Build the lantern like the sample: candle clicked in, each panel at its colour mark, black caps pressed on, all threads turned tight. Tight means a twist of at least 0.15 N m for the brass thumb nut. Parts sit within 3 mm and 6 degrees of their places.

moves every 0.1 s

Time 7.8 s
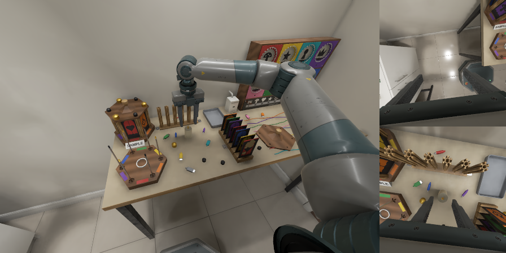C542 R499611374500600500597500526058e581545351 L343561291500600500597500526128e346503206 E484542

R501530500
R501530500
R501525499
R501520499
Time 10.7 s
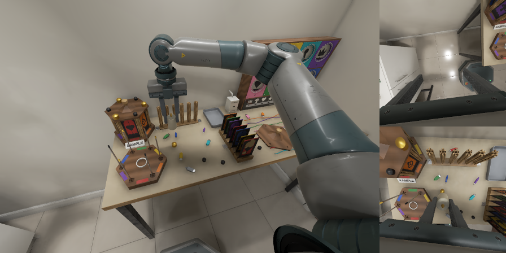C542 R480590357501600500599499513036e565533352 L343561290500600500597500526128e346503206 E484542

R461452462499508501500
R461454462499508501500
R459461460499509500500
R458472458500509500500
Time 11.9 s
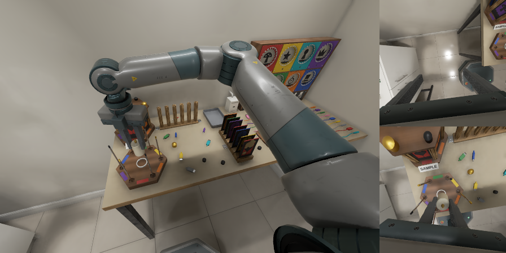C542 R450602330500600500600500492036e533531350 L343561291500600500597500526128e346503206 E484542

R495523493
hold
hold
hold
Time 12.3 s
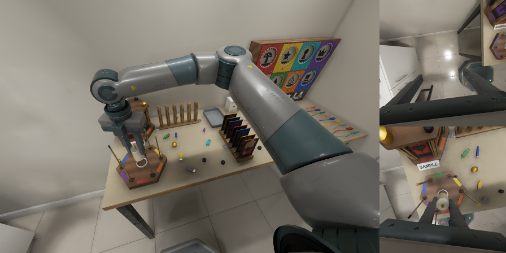C542 R449606329501600500600499491036e531534350 L343561291500600500597500526128e346503206 E484542

hold
R502507499
R502514500
R502518500500500501500
R502517500
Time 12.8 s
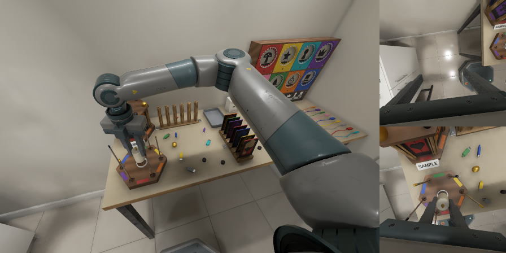C542 R449610330500600500600500491036e531537350 L343561291500600500597500526128e346503206 E484542

R501516499
R501516499
R501514499
R501511499
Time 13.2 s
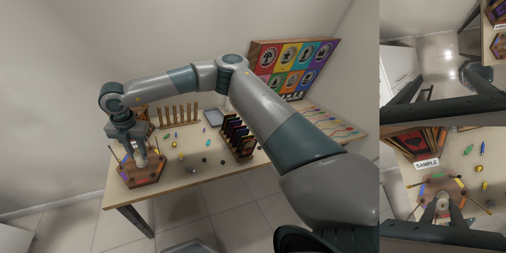C542 R449615329500600500600500491036e531540351 L343561291500600500597500526128e346503206 E484542

hold
hold
hold
R501504499
R501507499
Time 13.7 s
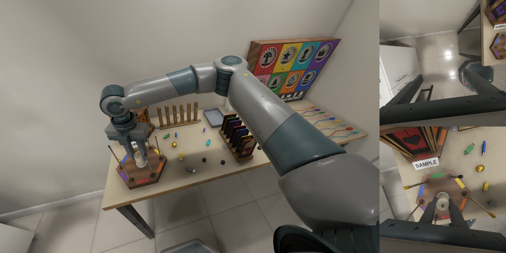C542 R449617330500600500600500491036e531541351 L343561291500600500597500526128e346503206 E484542

R501510499
R501512499
R501515499
R501516499
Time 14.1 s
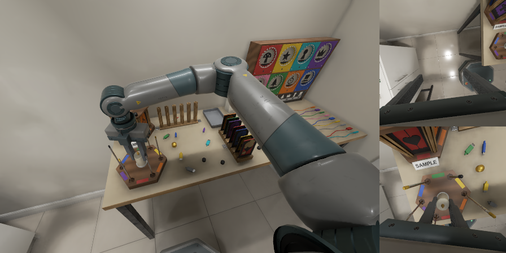C542 R449617330500600500600500491036e531541351 L343561291500600500597500526128e346503207 E484542

R501516499
hold
hold
R502512498
R502508498
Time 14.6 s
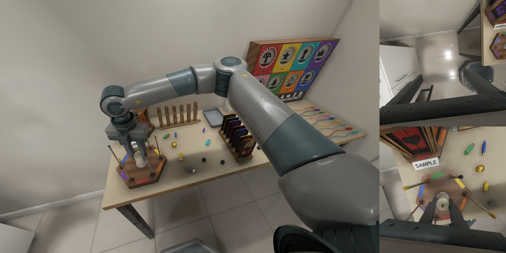C542 R449617330500600500600500491036e530542352 L343561291500600500597500526128e346503207 E484542

R501504498
R501501498
R501499498
R501498498
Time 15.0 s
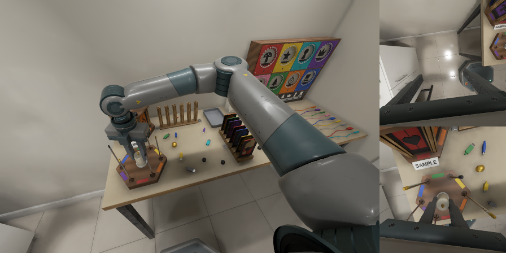C542 R449617330500600500600500491036e531541351 L343561291500600500597500526128e346503206 E484542

hold
hold
R501498498500500500516
hold
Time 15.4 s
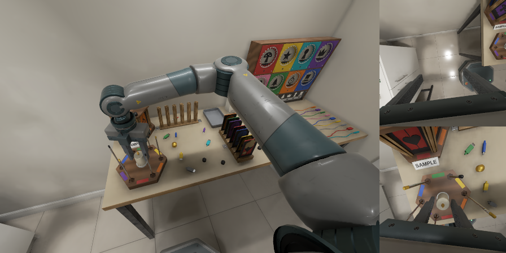C542 R449617329500600500600500491052e531541351 L343561291500600500597500526128e346503206 E484542

hold
hold
R502497500
R502484500
R501468500
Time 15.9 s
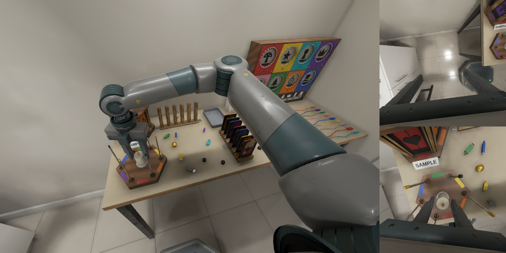C542 R449615329500600500600500491052e531540351 L343561291500600500597500526128e346503206 E484542

R501449501
R502438505500502500500
R505435517500506500500e508463494
R508439531500510500500e513467495
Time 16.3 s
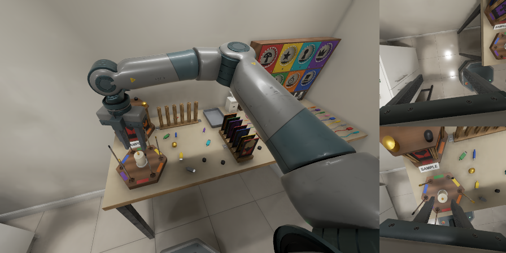C542 R449598331500600500599500489052e533531349 L343561291500600500597500526128e346503206 E484542

R511449545500515500500e514473496
R513460556500518500479
R515472564500521500500
R516480569500522500500
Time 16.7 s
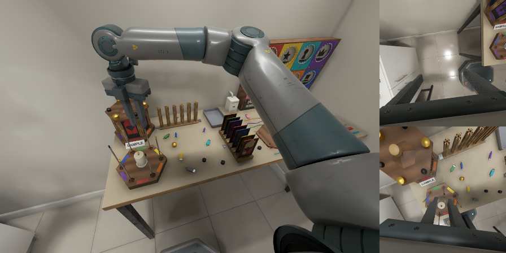C542 R453584348500600500596500471031e538523348 L343561291500600500597500526128e346503206 E484542

R516486571500523500500
R516488572501523500500
R517490572501523500500
R516495570501522500500
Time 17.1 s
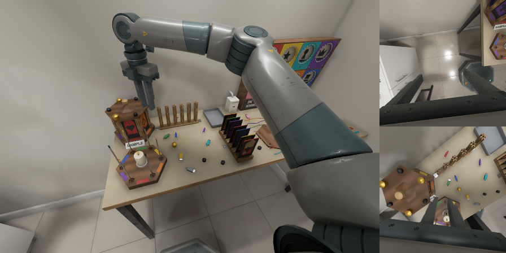C542 R458580370500600499586499448031e540523349 L343561291500600500597500526128e346503206 E484542

R515509562501520500500
R512525551501516500500
R509533534502511500500
R505533519
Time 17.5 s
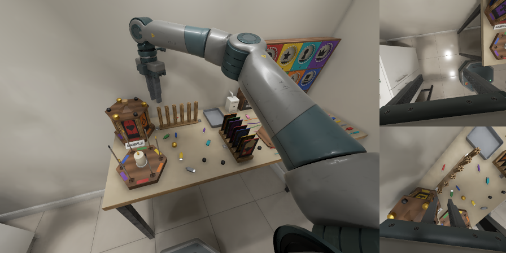C542 R462585388500600499574499433031e537528349 L343561290500600500597500526128e346503206 E484542

R503523508502503500500
hold
hold
hold
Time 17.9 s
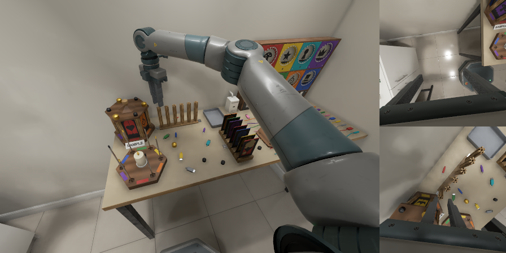C542 R462591390500600500572500431031e538531350 L343561290500600500597500526128e346503205 E484542

hold
hold
R499501503500501500500
R498502505
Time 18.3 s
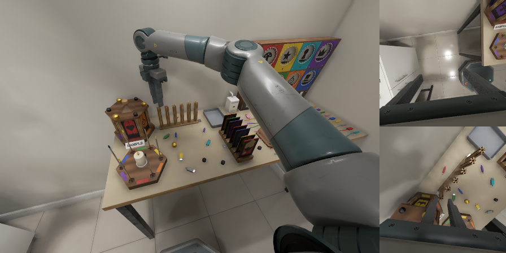C542 R462591391500600500572500430031e538531350 L343561290500600500597500526128e346503206 E484542

R498506506
R498511504
R500520502
R501527500
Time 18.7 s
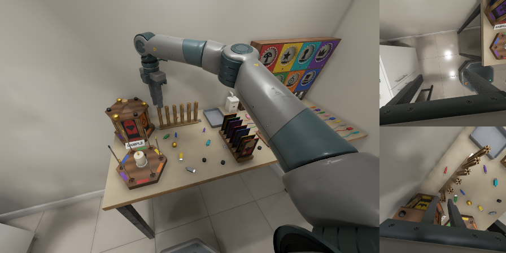C542 R461596392500600500572500430031e536533350 L343561290500600500597500526128e346503206 E484542

R501527499
R501523499
R501516499
R501510499
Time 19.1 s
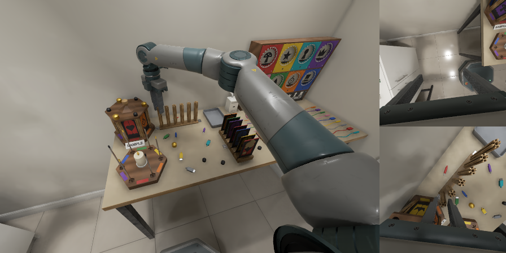C542 R461603392500600500572500430031e536538351 L343561290500600500597500526128e346503205 E484542

R501506499
hold
hold
R501499499500500500469
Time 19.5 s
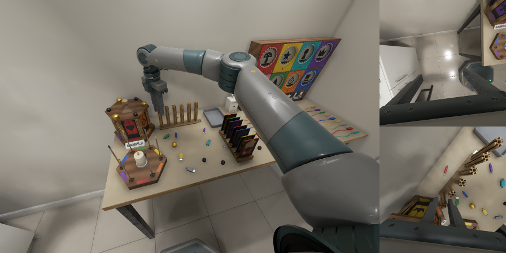C542 R461604392500600500572500430028e536539351 L343561290500600500597500526128e346503206 E484542

hold
hold
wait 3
R502485499
R502470499e495483496
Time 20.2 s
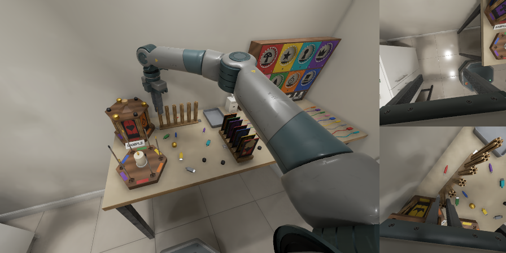C542 R461604392500600500572500430019e536538351 L343561290500600500597500526128e346503205 E484542

R501452499e493473493
R501440499
R501433499
R501430498
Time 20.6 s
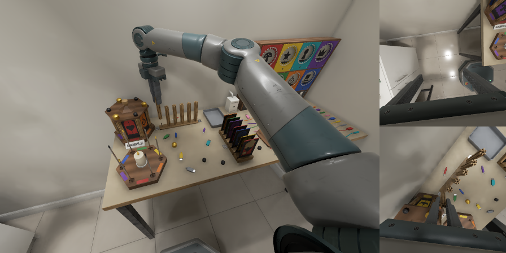C542 R461587392500600500572500430019e535529349 L343561290500600500597500526128e346503206 E484542

R500429496
R498430492
R494433483
R488440473500501500500
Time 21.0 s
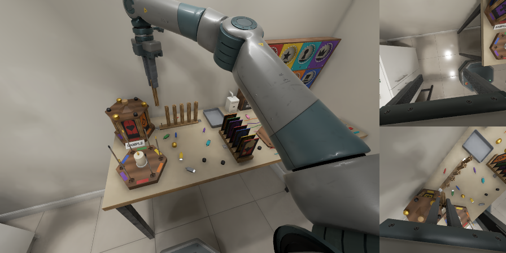C542 R460565390500600500571500430019e530517344 L343561290500600500597500526128e346503205 E484542

R481455459
R475471449
R472486442
R471497439
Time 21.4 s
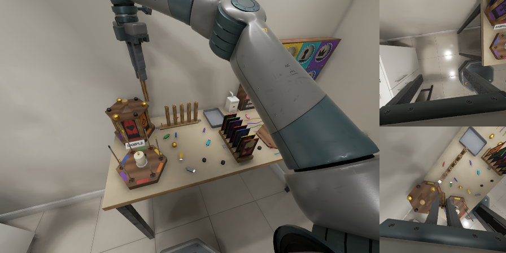C542 R452554377500600501571500430019e526510340 L343561290500600500597500526128e346503206 E484542

R470503438
R470506437
R471508439e483496491
R473509444
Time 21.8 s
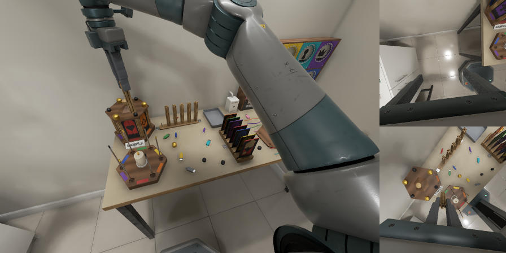C542 R442555357500600501571500430019e523508338 L343561291500600500597500526128e346503206 E484542

R478509454
R484507465499501501500
R491504478
R496502488
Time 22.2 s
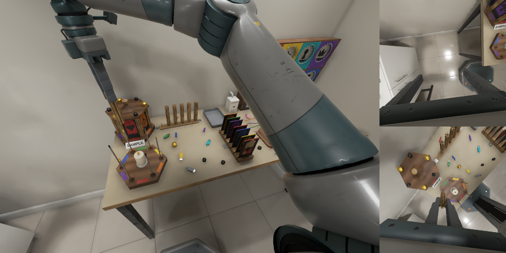C542 R436558345500600500570500429019e519507337 L343561291500600500597500526128e346503206 E484542

R499500495500500500500
hold
hold
hold
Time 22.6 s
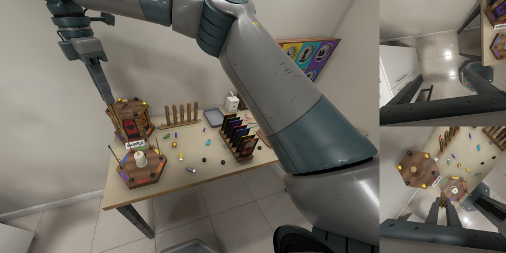C542 R435558344500600500570500429019e518507336 L343561291500600500597500526128e346503206 E484542

R502505499
R502510498
R502513499
R502513499
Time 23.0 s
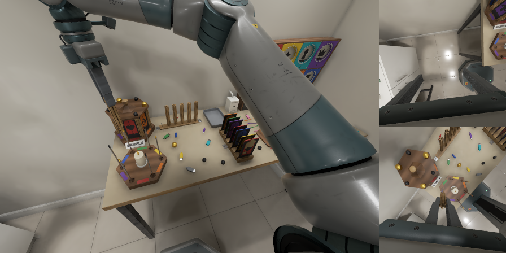C542 R435561344500600500571500429019e519509337 L343561291500600500597500526128e346503206 E484542

R502514499
R501514499
R501512499
R501509499
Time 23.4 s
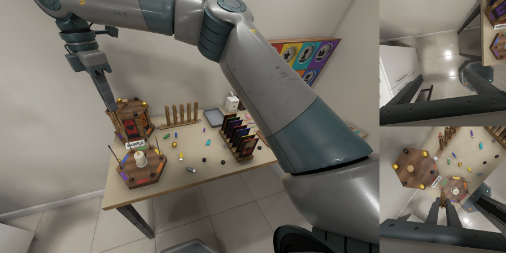C542 R435565344500600500570500429019e519511338 L343561291500600500597500526128e346503206 E484542

R502506499
hold
hold
hold
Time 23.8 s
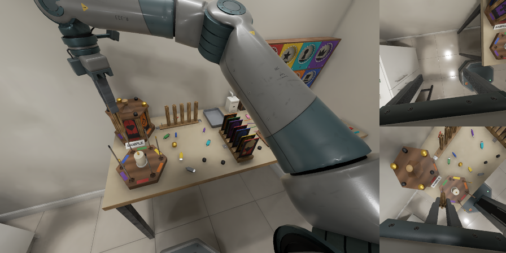C542 R435567344500600500570500429019e519512339 L343561291500600500597500526128e346503206 E484542

R501499499
hold
R501501499
R501510499
R501522499
R502536499
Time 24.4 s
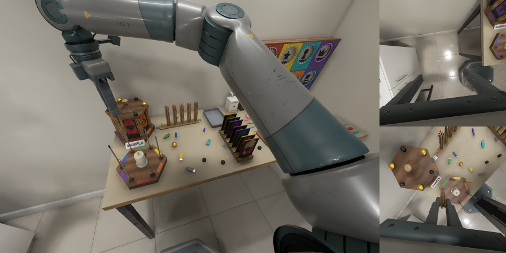C542 R435571344501600500571500429019e519513340 L343561291500600500597500526128e346503206 E484542

R501546499499500501500
R502552499
R501554499
R501552498
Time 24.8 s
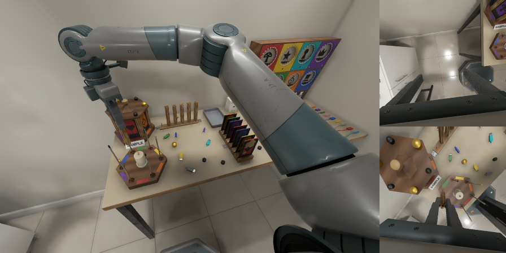C542 R435588344500600500570500429019e520522343 L343561291500600500597500526128e346503206 E484542

R501547498e498524507
R501537498
R501528498
R501519499
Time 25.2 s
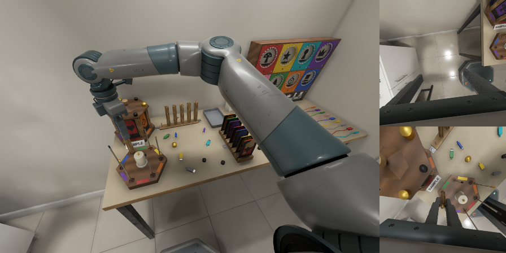C542 R435600344500600500570500429019e520528345 L343561291500600500597500526128e346503206 E484542

R501513499
hold
hold
hold
R501501498500500500513
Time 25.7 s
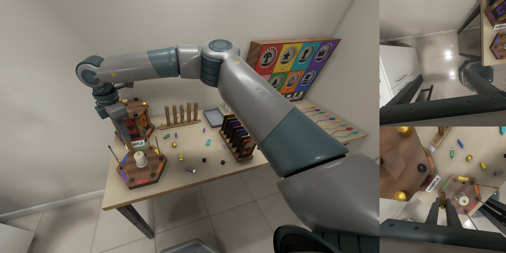C542 R435602344500600500571500429019e520530346 L343561291500600500597500526128e346503206 E484542

hold
hold
hold
R502491500
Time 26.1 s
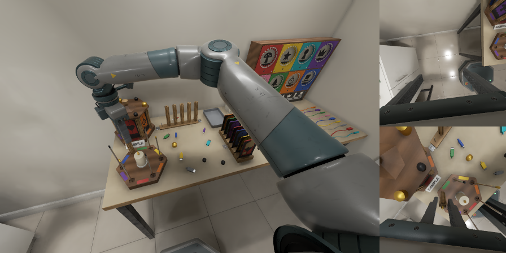C542 R435603344500600500571500429032e520530346 L343561291500600500597500526128e346503206 E484542

R502479500
R502463500
R502448500
R505443506
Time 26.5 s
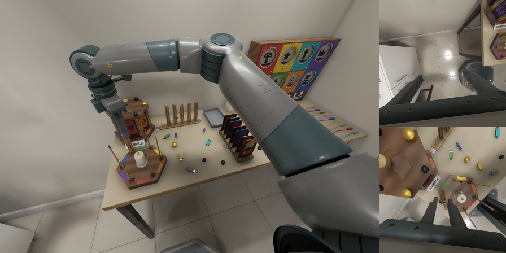C542 R435594344500600500571500429032e521525344 L343561291500600500597500526128e346503206 E484542

R513446516
R522461529
R530481541
R536497550
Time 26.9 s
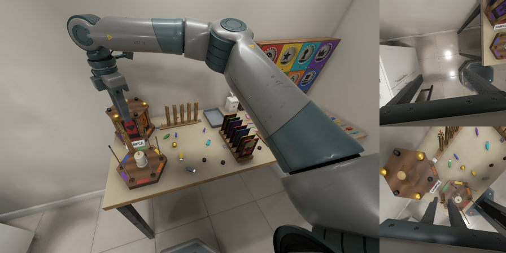C542 R440580352500600500571500429032e525519344 L343561291500600500597500526128e346503206 E484542

R538507553
R539511554
R539514554500499500500
R539515554
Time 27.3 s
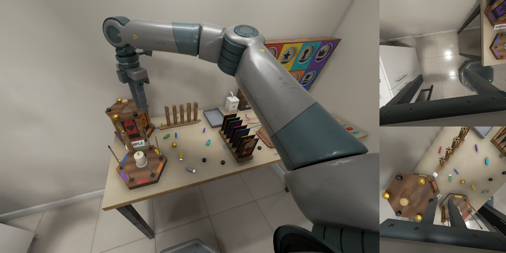C542 R452583368500600500571500429032e535523348 L343561291500600500597500526128e346503206 E484542

R539516553
R538516552
R536515549
R531513542
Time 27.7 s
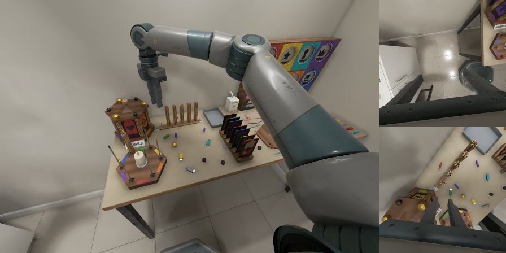C542 R464588385500600499571500430032e542528350 L343561290500600500597500526128e346503206 E484542

R526510534
R518506524
R511503513
hold
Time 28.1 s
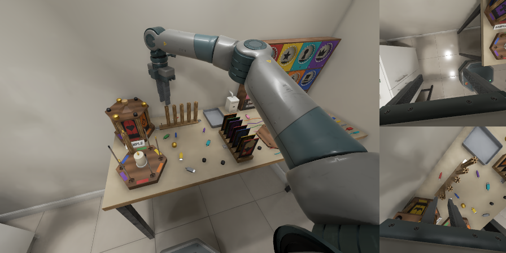C542 R471591394500600499571500430032e544531351 L343561290500600500597500526128e346503205 E484542

hold
hold
hold
R501506499
R501513499
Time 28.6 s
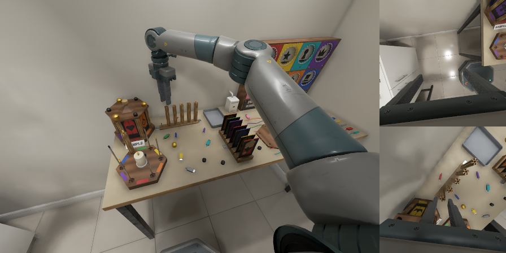C542 R471592395500600500571500430032e544531351 L343561290500600500597500526128e346503206 E484542

R501523499
R501529499e500512502
R502527499e501513502
R502522499
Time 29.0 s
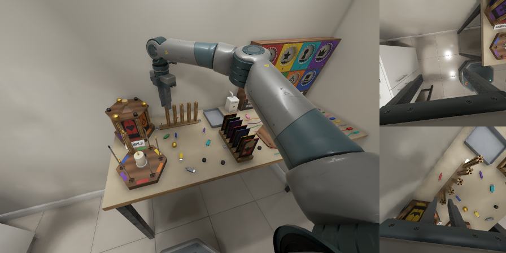C542 R471600395500600500571500430032e545535352 L343561290500600500597500526128e346503205 E484542

R502516499
R501511499
hold
hold
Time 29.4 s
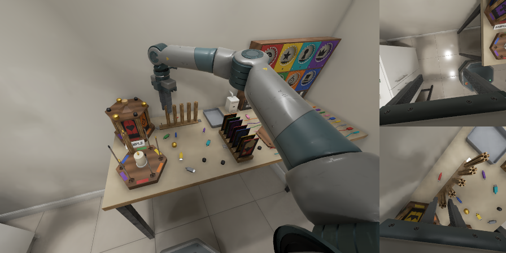C542 R471604395500600500571500430032e545537352 L343561290500600500597500526128e346503205 E484542

hold
R501499499500500500468
hold
hold
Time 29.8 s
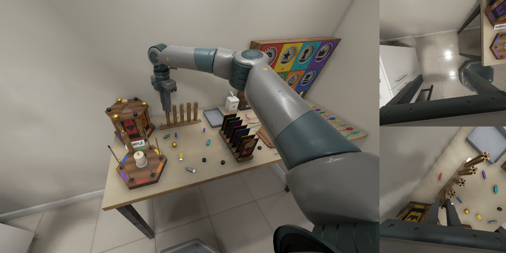C542 R471604395500600500571500430019e545537352 L343561290500600500597500526128e346503206 E484542

hold
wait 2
R501484499
R501468499
R501448499
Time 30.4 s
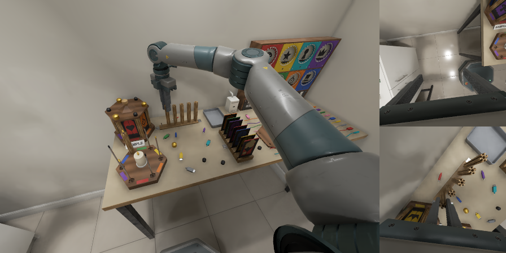C542 R471601395500600500571500430019e545535352 L343561290500600500597500526128e346503205 E484542

R501436498
R502428499
R500426496
R495431487
